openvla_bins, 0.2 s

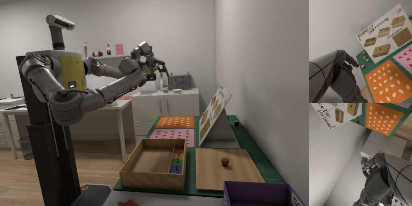R 2 -255 1045, 38 -78 49, 29 61 74, 74, tips 9 -10 133, 17 112 134, 7 47 80, -11 43 71. L 38 -198 1357, 8 98 21, -98 3 21, 74, tips 9 10 133, 17 -112 134, 7 -47 80, -11 -44 71. Base. Camera 430, -8 -98 -21

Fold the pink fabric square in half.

143 136 108 216 124 194 180 128 128 128 128 128 128 128 128 128 128 128 128 128 128 128 128 128 128 181 128 128 128 128 128 128 128 128 128 128 128 128 128 128 128
